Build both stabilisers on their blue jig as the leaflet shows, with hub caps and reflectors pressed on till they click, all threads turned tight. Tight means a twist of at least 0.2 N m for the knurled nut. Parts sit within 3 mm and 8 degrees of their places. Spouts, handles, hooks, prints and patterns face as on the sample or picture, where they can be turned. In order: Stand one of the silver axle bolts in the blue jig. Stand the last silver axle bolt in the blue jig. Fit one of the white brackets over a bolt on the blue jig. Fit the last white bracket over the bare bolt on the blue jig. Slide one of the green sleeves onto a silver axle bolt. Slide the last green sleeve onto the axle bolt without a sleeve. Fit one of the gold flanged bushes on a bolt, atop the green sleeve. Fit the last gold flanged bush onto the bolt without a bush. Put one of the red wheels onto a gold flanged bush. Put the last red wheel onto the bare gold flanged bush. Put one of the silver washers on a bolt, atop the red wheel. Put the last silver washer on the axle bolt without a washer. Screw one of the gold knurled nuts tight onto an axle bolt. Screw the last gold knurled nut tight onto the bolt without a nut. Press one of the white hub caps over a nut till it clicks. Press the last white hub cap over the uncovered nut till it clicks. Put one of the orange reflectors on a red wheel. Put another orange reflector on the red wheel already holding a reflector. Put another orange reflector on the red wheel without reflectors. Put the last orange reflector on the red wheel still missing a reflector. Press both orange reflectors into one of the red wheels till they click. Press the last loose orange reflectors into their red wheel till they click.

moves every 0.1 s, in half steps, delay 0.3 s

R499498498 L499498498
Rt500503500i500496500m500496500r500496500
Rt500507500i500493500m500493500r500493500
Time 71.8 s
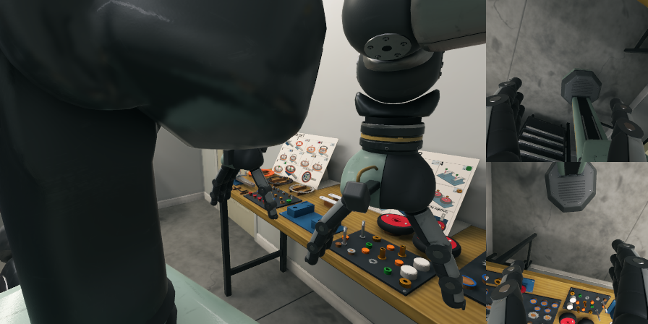C514 R537550319499600500423499564126t500425645i523574647m500574647r477574647e570480247 L496557384500600500577500436126t500576645i523426647m500426647r477426647e423487367

R500498496t500510500i500490500m500490500r500490500
Rt500511500i500490500m500490500r500490500
Rt500509499i500490499m500490499r500490499
R499498498t500507499i500489499m500489499r500489499
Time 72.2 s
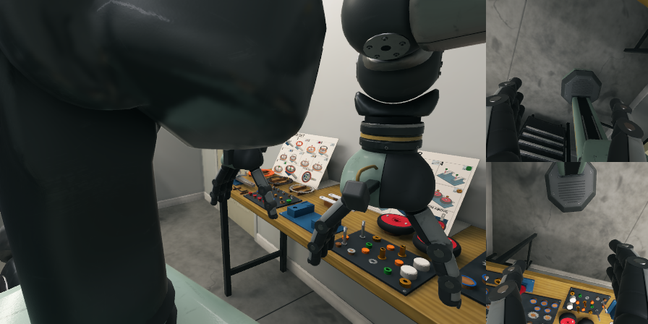C514 R537550319499600500423499564121t500429645i523568647m500568647r477568647e570480247 L496557384500600500577500436126t500576645i523426647m500426647r477426647e423487367

Rt500506500i500489500m500489500r500489500
Rt500506500i500489500m500489500r500489500
Rt500507500i500489500m500489500r500489500
Rt500508500i500488500m500488500r500488500
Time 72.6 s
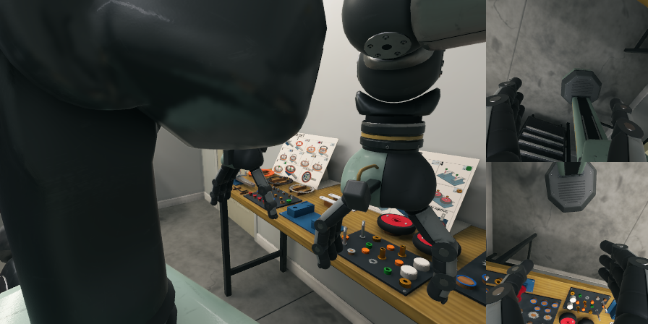C514 R537549319499600500423499564098t500440645i523555646m500555646r477555646e570480247 L496557384499600500577500436126t500576645i523426647m500426647r477426647e423487367

R499494498t500509500i500488500m500488500r500488500 L500492496
R499484498t500510500i500488500m500488500r500488500e501486502 L500484496e503486501
R498474497t500510500i500488500m500488500r500488500e503474501 L499474498e502474503
R498466497t500510500i500488500m500488500r500488500e504466502 L499466498e502466503
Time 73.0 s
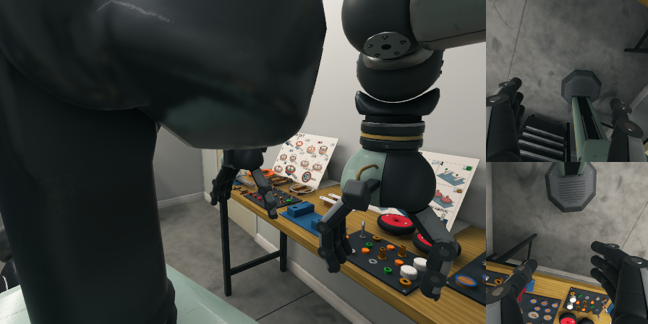C514 R537549319499600500423499564078t500446645i523542646m500542646r477542646e569480247 L496557384499600500577500436126t500576645i523426647m500426647r477426647e423487367

R501462497t500510500i500488500m500488500r500488500e501462502 L499462498e503462501
R501454497t500510500i500488500m500488500r500488500e496458500 L501452497e503456498
R499448498t500511500i500495500m500495500r500495500e493456500 L501448497e504454495
R499450498t500512500i500495500m500495500r500495500e496456500 L498450497e504456495
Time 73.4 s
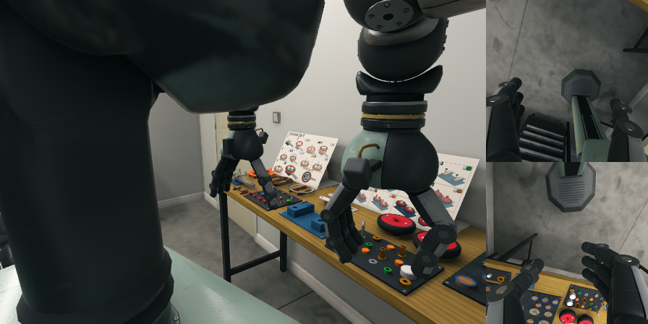C514 R537543319499600500423499564054t500457645i523528647m500528647r477528647e569475247 L496551384499600500577500436126t500576645i523426647m500426647r477426647e423482367

R498456497t500512500i500497500m500497500r500497500e499458503 L498456497e503458501
R498460497t500513499e502460503 L499458498e502460503
R501458497t500504498i500497499m500497499r500497499e501460502 L499458498e503460501
R501460497t500513496i500493498m500493498r500493498e501462502 L499462498e503462501
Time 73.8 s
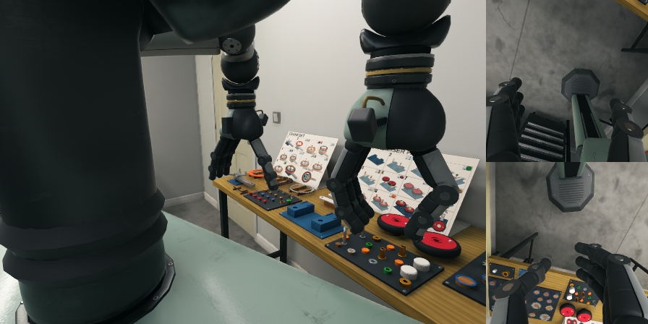C514 R537533319499600500423499564034t500468646i523520647m500520647r477520647e568466246 L496540384499600500577500436126t500576645i523426647m500426647r477426647e424472366

R499458498t500521491i500488496m500488496r500488496e498460501 L501458497e503460501
R498460497t500500501i500501501m500501501r500501501e501460502 L500458496e503460501
R498462497t500498503e502460503 L498460497e501460502
R501460497e501460502 L499460498e503460501
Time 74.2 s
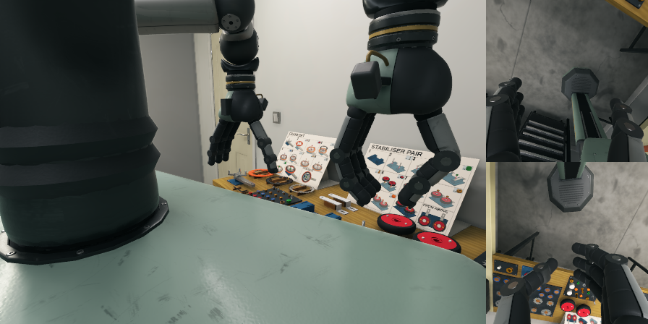C514 R538524319499600500423499564018t500479643i523515645m500515645r477515645e568457246 L496531384499600500577500436126t500576645i523426647m500426647r477426647e424463366

R501460497e501460502 L499460498e503460501
R499458498e499460503 L501458497e503460501
R499458498e501460502 L501456497e504460502
R498458497e501460502 L498458497e503460501
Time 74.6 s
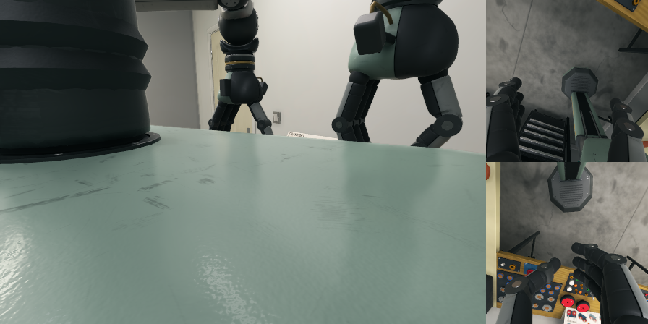C514 R538515319499600500423499564017t500481645i523516647m500516647r477516647e568448246 L496523384500600500577500436126t500576645i523426647m500426647r477426647e424454366

R498460497e501460502 L498460497e501460502
R498460497e501460502 L499460498e502460503
R501460497e501460502 L499460498e504460502
R501458497e499460503 L501456497e504458500
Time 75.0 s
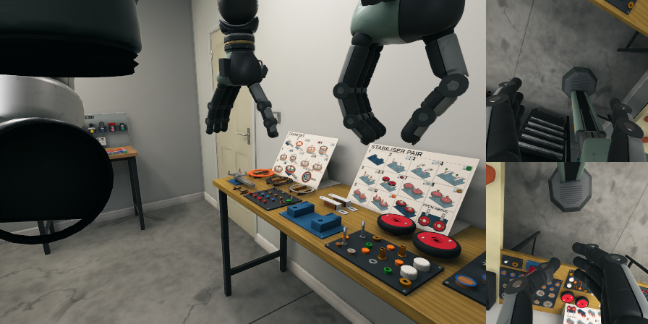C514 R537506319499600500423499564018t500481645i523517647m500517647r477517647e568439246 L496513384499600500577500436126t500576645i523426647m500426647r477426647e424445366

R499456498e498460501 L500456496e503458498
R498460497e501460502 L498460497e503460501
R498462497e502462503 L498460497e502462503
R498458497e501460502 L499458498e504460502
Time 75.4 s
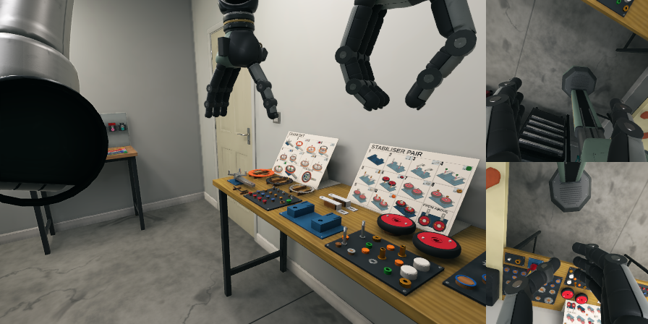C514 R538497319499600500423499564018t500481645i523517647m500517647r477517647e568430246 L496504384500600500577500436126t500576645i523426647m500426647r477426647e424436366

R501458497e501460502 L501458497e503460501
R501464497e504462502 L500464496e502462503
R500474496e507466505 L498472497e501466509
R498482497e506476503 L499480498e501478506
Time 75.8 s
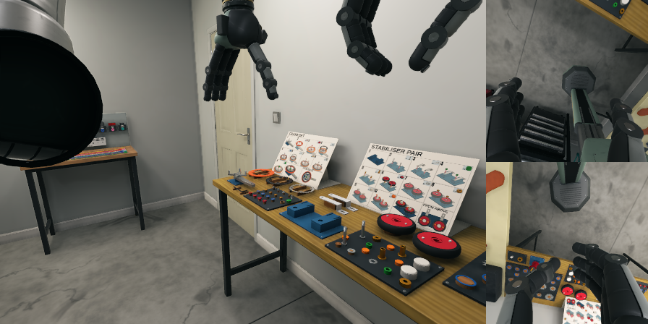C514 R537488319499600500423499564018t500481645i523517647m500517647r477517647e568421246 L496496384499600500577500436126t500576645i523426647m500426647r477426647e424427366

R499490498e502490503
hold
hold
hold
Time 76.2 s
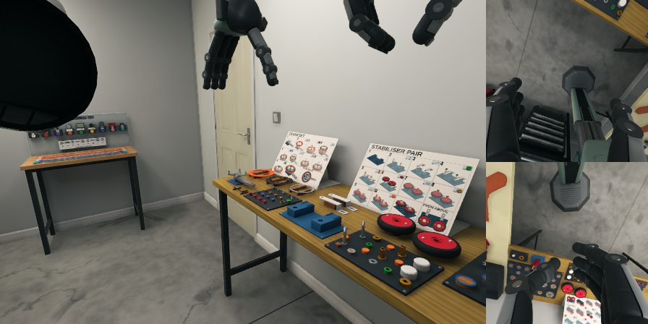C514 R537483319499600500423499564018t500481645i523517647m500517647r477517647e570414247 L496491384500600500577500436126t500576645i523426647m500426647r477426647e423420367

B501501499
B503505498
B506509497
B509514495
B512518493
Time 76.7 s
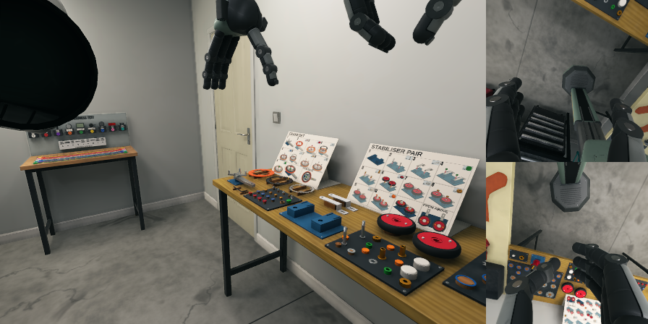C514 R538483319499600500423499564018t500481645i523517647m500517647r477517647e570414247 L496491384500600500577500436126t500576645i523426647m500426647r477426647e423420367

B514522492
B517526491
B519530489
B522533487
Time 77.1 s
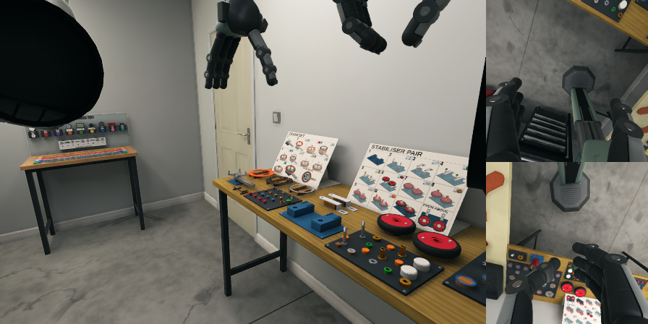C514 R537483324499600500424499565018t500481645i523517647m500517647r477517647e567414252 L496490390499600500576501435126t500576645i523426647m500426647r477426647e423420374

B524537486
B527541485
B528544484
B530546483
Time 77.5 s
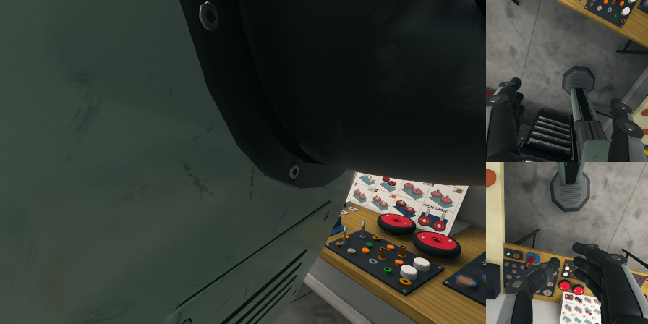C514 R534483337499600500426499568018t500481645i523517647m500517647r477517647e562414263 L496491404499600500573500432126t500576645i523426647m500426647r477426647e422420390

B533550481
B535551480
B536554479
B537556479
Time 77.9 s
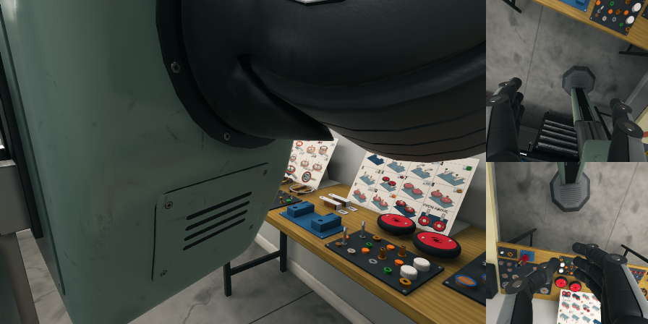C514 R531483355499600500430499571018t500481645i523517647m500517647r477517647e556414281 L496491424499600500570500429126t500576645i523426647m500426647r477426647e422420415

B538557479
B539558478
B539559477
B541561477
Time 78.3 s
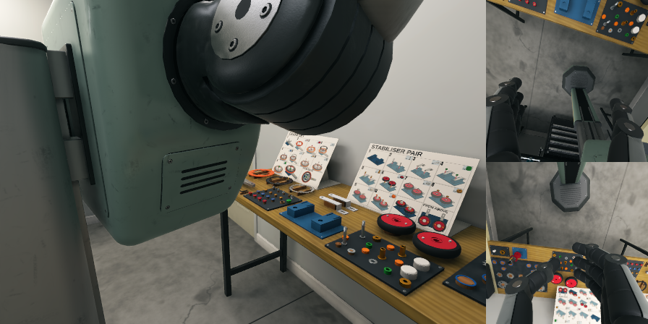C514 R529483379499600500434499576018t500481645i523517647m500517647r477517647e549414303 L498491450499600500565500424126t500576645i523426647m500426647r477426647e424420445

B541562477
B541562477
B541562476
B540560477
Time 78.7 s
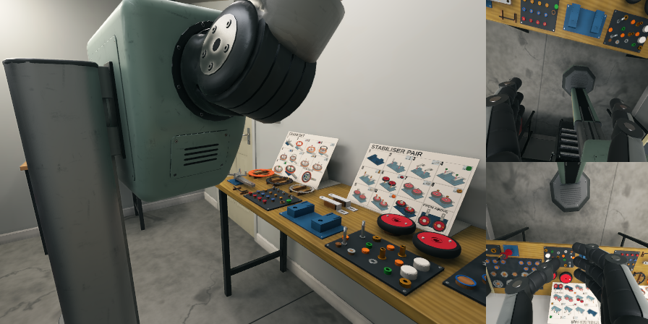C514 R528483405499600500440499580018t500481645i523517647m500517647r477517647e543414327 L502490478500600500560500420126t500576645i523426647m500426647r477426647e428420478

B540560477
B539559478
B539558478
B538557478
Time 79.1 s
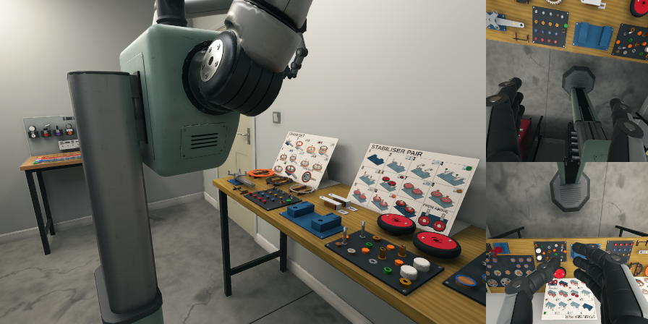C514 R529483432499600500446499584018t500481645i523517647m500517647r477517647e538414354 L508491507499600500554500416126t500576645i523426647m500426647r477426647e434420512

B537555479
B535553480
B534551481
B532548482
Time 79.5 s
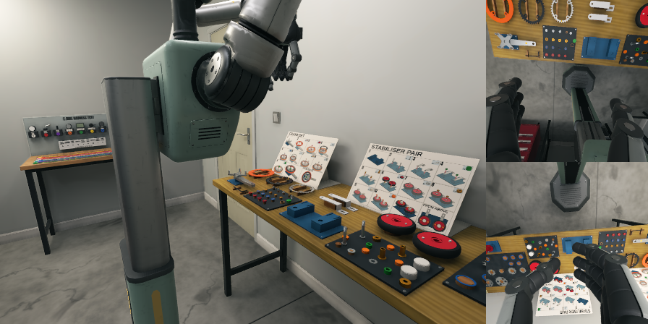C514 R531483457499600500452499587018t500481645i523517647m500517647r477517647e535414378 L516491533500600500548500412126t500576645i523426647m500426647r477426647e443420543

B530545483
B527542484
B525539485
B523535487
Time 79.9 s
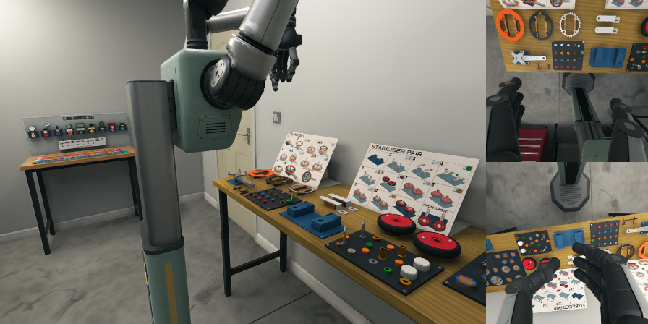C514 R535483480499600500457499590018t500481645i523517647m500517647r477517647e535414400 L525491556499600500543500410126t500576645i523426647m500426647r477426647e452420570

B520531489
B518528490
B515524491
B513520492
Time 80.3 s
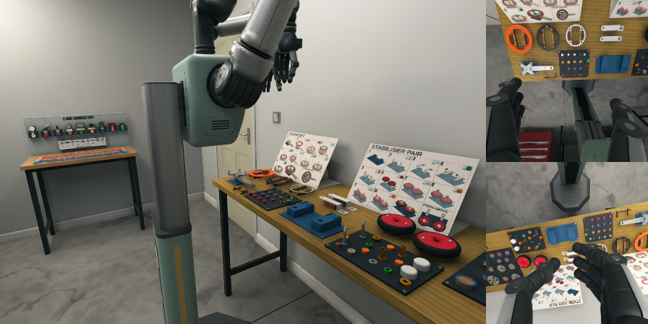C514 R539483496499600500461499592018t500481645i523517647m500517647r477517647e535414417 L532491573499600500539500408126t500576645i523426647m500426647r477426647e460420591

B510515494
B507511496
B505507497
hold
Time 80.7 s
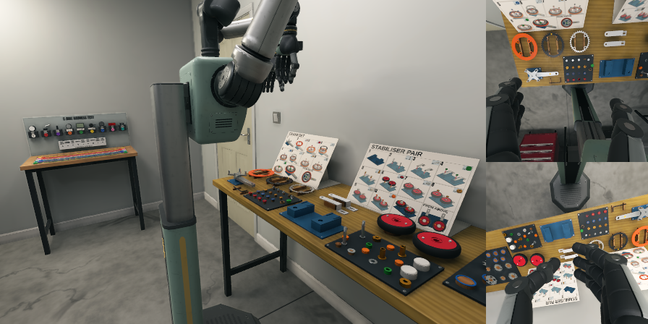C514 R542483506499600500464499593018t500481645i523517647m500517647r477517647e535414427 L537491584499600500536500407126t500576645i523426647m500426647r477426647e465420603

hold
hold
hold
hold
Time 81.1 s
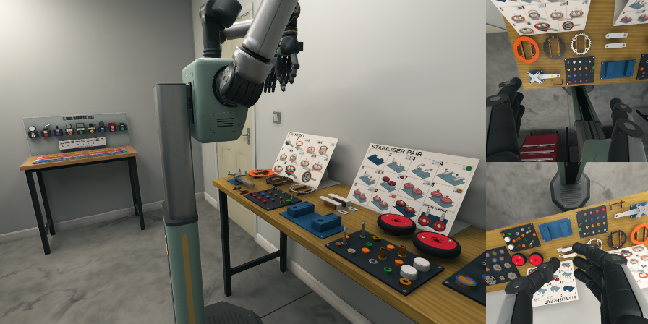C514 R543483510499600500464499593018t500481645i523517647m500517647r477517647e536414430 L539491587499600500535500406126t500576645i523426647m500426647r477426647e467420607

hold
E498501
E481509
E452522
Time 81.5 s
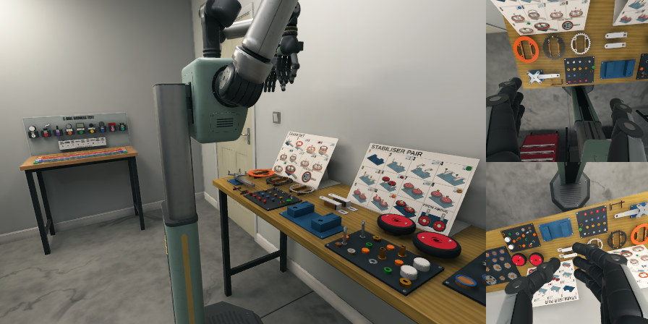C514 R543483509499600501464499593018t500481645i523517647m500517647r477517647e536414430 L539490586500600500535500406126t500576645i523426647m500426647r477426647e467420607

E418538
E394549
E386553
E397548
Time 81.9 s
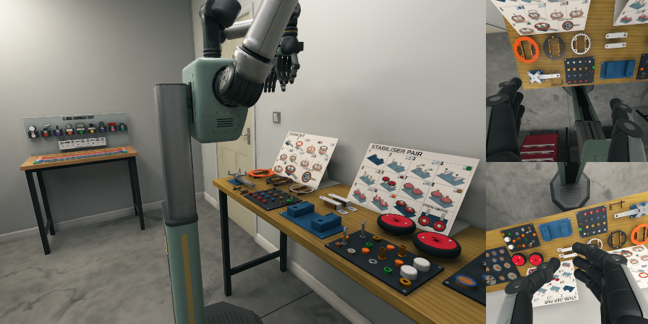C514 R543483509499600500464499593018t500481645i523517647m500517647r477517647e536414431 L539491587499600500535500406126t500576645i523426647m500426647r477426647e467420607

E425535
hold
hold
hold
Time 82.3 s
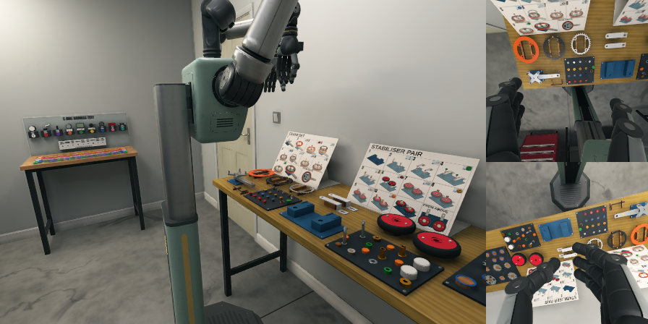C514 R543483509499600501464499593018t500481645i523517647m500517647r477517647e536414430 L539491586500600500535500406126t500576645i523426647m500426647r477426647e467420607

hold
hold
hold
hold
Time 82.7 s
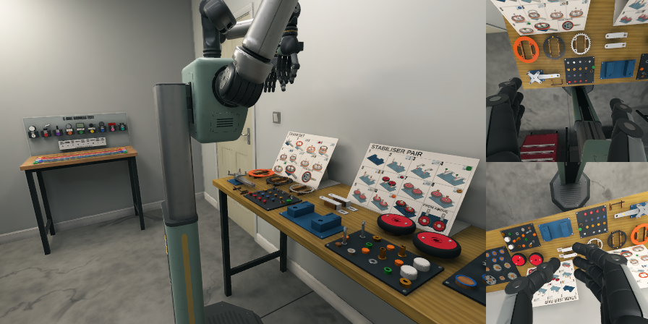C514 R543483509499600501464499593018t500481645i523517647m500517647r477517647e536414430 L539491586499600500535500406126t500576645i523426647m500426647r477426647e467420607

R502514488
R509532477
R519554465502500500500
R526570454
R529580445502498502500e540542452
R529582445e533544451
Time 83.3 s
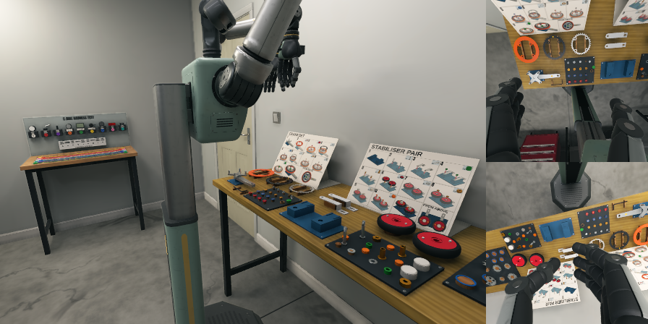C514 R544487507499600501464499593018t500481645i523517647m500517647r477517647e538416428 L539491587500600500535500406126t500576645i523426647m500426647r477426647e467420607

R527582446e532546455
R525584446502500500500e532548457
R527582448e530548457
R529584447e529552462
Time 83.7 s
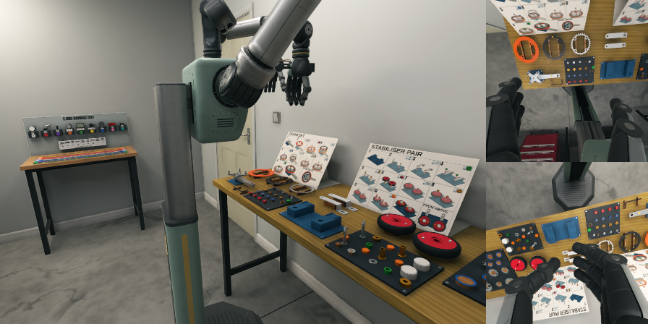C514 R551504497498600502464498593018t500481645i523517647m500517647r477517647e547425418 L539491586499600500535500406126t500576645i523426647m500426647r477426647e467420607

R529582449e527554462
R527584448502498500500e521556461
R527584448
R527584448
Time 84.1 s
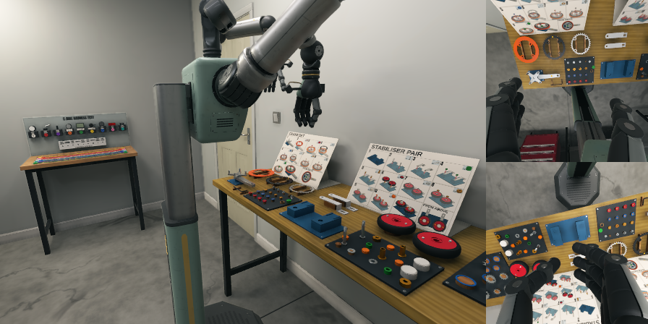C514 R558525483498600503464497593018t500481645i523517647m500517647r477517647e553436408 L539491586500600500535500406126t500576645i523426647m500426647r477426647e467420607

R527582450502500500500
R527582452e507560463
R529582449
R529582449502498498500e500574460
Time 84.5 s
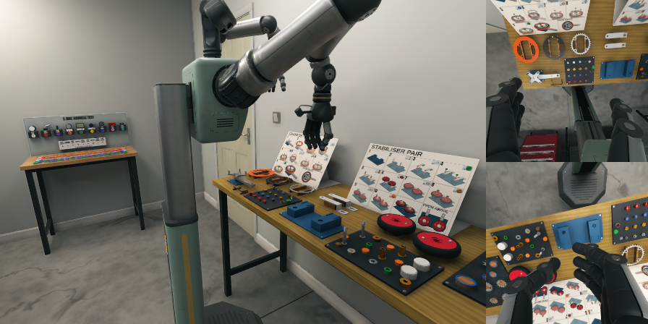C514 R565544472498600504463496593018t500481645i523517647m500517647r477517647e557449399 L539490586500600500535500406126t500576645i523426647m500426647r477426647e467420607

R529582451e498580460
R529582449502500500500e493580465
R527582452e490572469
R528584454e488570473
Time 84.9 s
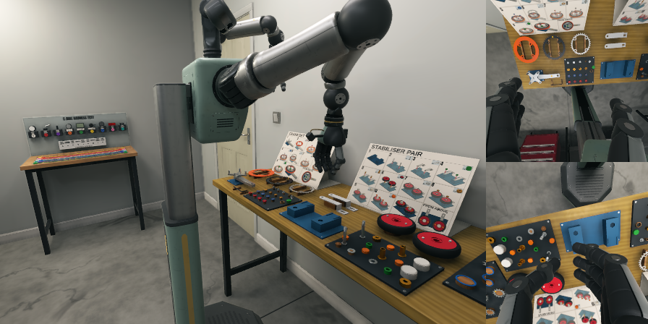C514 R571563460498600505462495592018t500481645i523517647m500517647r477517647e558464390 L539491586500600500535500406126t500576645i523426647m500426647r477426647e467420607

R523584462502500498500e489560481
R514580474e494550489
R506562487
R501542496502500500500
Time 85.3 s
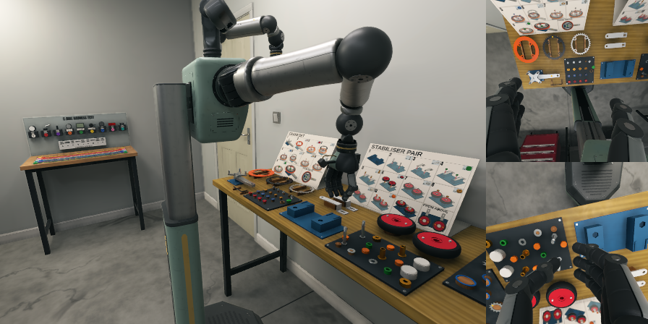C514 R578582449497600505462494592018t500481645i523517647m500517647r477517647e556480383 L539490586499600500535500406126t500576645i523426647m500426647r477426647e467420607

R498520502e505516503
R498506502e500514500
hold
hold
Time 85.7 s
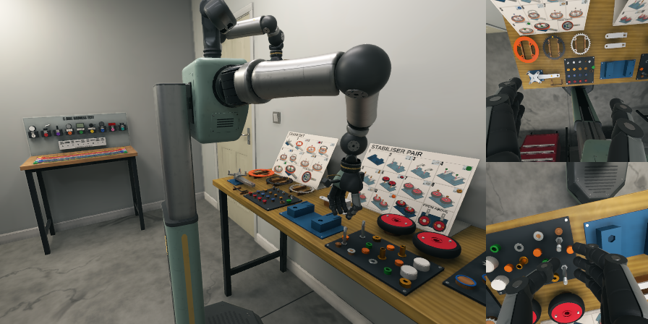C514 R580595446497600506462493592018t500481645i523517647m500517647r477517647e555488382 L539490586499600500535500406126t500576645i523426647m500426647r477426647e467420607

R496498503
hold
hold
hold
R496496501
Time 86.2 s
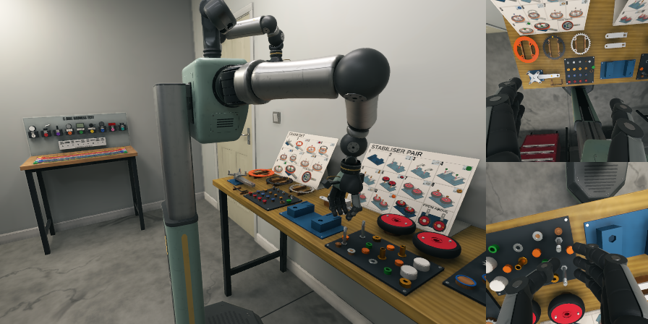C514 R579595446497600506462493592018t500481645i523517647m500517647r477517647e555490382 L539490586499600500535500406126t500576645i523426647m500426647r477426647e467420607

hold
hold
R496498501
hold
hold
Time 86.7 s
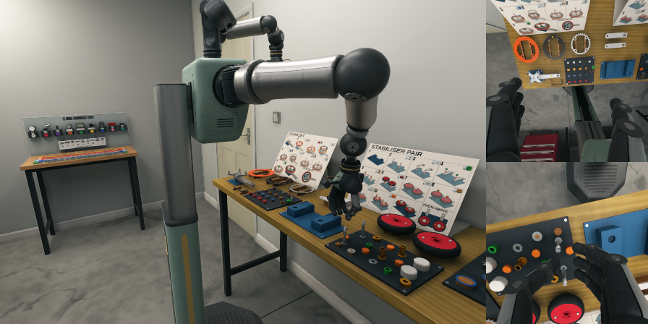C514 R579595446497600506462493592018t500481645i523517647m500517647r477517647e555490382 L539491586499600500535500406126t500576645i523426647m500426647r477426647e467420607

R499510492
R502522484498500500500
R502538484
R500546488t500502500i500498500m500498500r500498500
R499548494t500506500i500495500m500495500r500495500
R498542500
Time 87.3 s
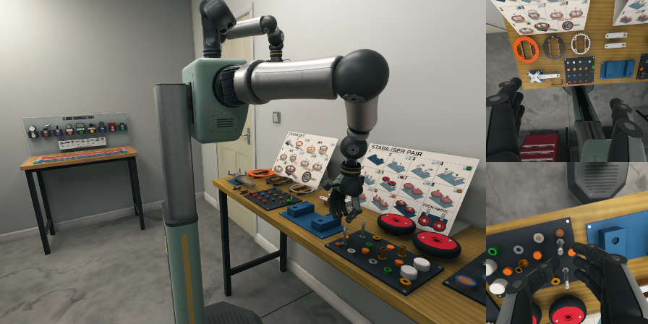C514 R579598445497600506462493592018t500481645i523517647m500517647r477517647e554491381 L539491586499600500535500406126t500576645i523426647m500426647r477426647e467420607

R498526502t500506500i500495500m500495500r500495500
R498510500t500504498i500498499m500498499r500498499
R496502501t500502500i500498500m500498500r500498500
R496500501t500503499i500498499m500498499r500498499
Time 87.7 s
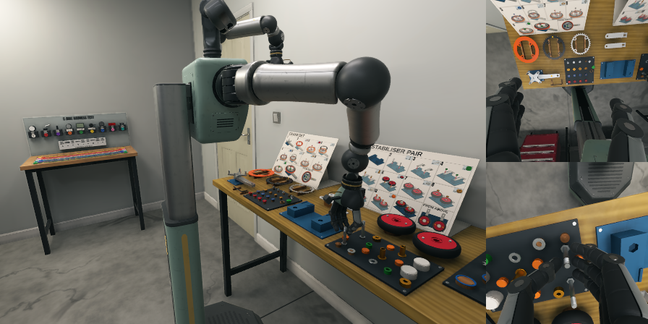C514 R580608443497600505462494592011t500484645i523514647m500514647r477514647e556494383 L539490586499600500535500406126t500576645i523426647m500426647r477426647e467420607

Rt500506498i500497499m500496499r500497499
Rt500505498
hold
R498496500t500503499m500495498
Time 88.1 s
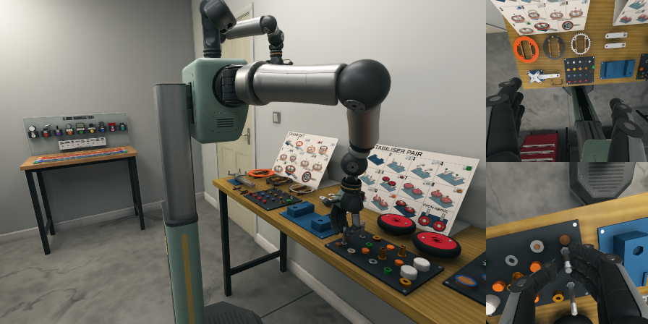C514 R580610443497600505462494592007t500487645i523511646m500512647r477511646e557495384 L539490586499600500535500406126t500576645i523426647m500426647r477426647e467420607

R498492500
R498480500t500502499
R494464503
R487450520500502500500
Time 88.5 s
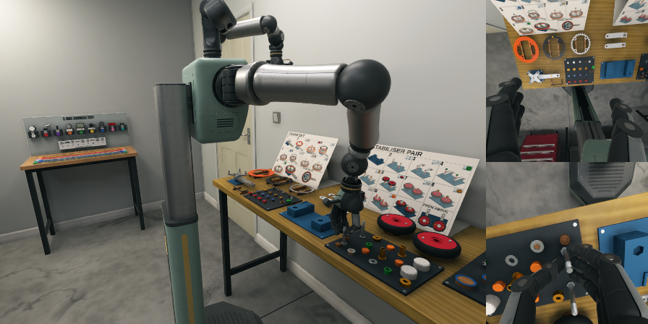C514 R580610443497600505462494592006t500489644i523509646m500512647r477509646e557495383 L539491586499600500535500406126t500576645i523426647m500426647r477426647e467420607

R476444544498506500500
R463462568498508500500t500503499e540486539
R454482587500508500500t500504498e557488559
R449494596500510500500t500505498i500499500m500495498r500499500e564496578
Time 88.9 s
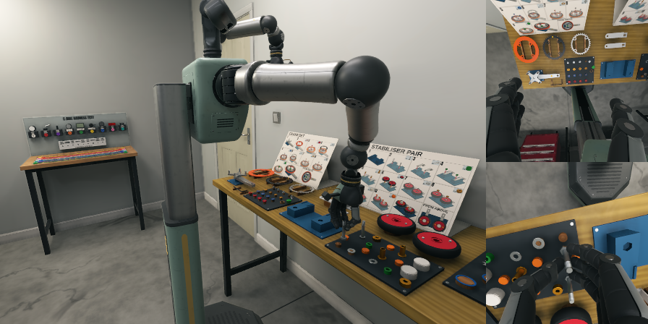C514 R579603445497600506463494593006t500488644i523509646m500512647r477509646e555493382 L539490586499600500535500406126t500576645i523426647m500426647r477426647e467420607

R451494596500510500500t500506498m500494498e561506586
R451492594500510500500e557510591
R448494592500510500500e555508601
R449494594500510502500t500504499m500494498e550506608
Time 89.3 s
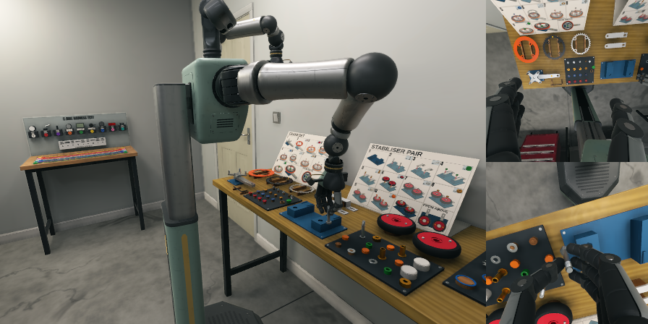C514 R570598462498600505469494595006t500488644i523508645m500512647r477508645e566491394 L539491586499600500535500406126t500576645i523426647m500426647r477426647e467420607

R449494594500510502500t500503499m500495498e541508615
R454494589500510500500t500502499i500501500r500501500
R457496581500508500500t500501500m500496499
R468502557502506500500
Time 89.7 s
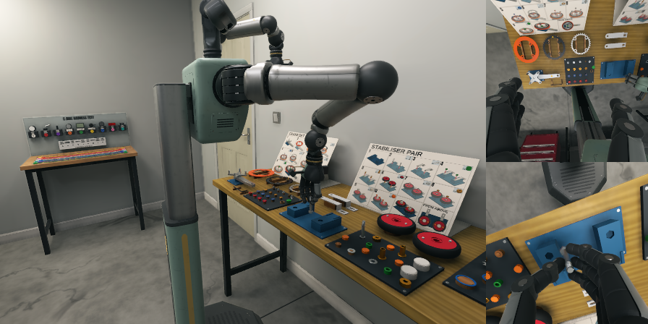C514 R560597484498600505476494597005t500489644i523508645m500512647r477508645e578492416 L539490586499600500535500406126t500576645i523426647m500426647r477426647e467420607

R482508531t500501500i500501501r500501501
R492506513500502500500
R494502503t500501500m500497499
R498500500i500501500r500501500
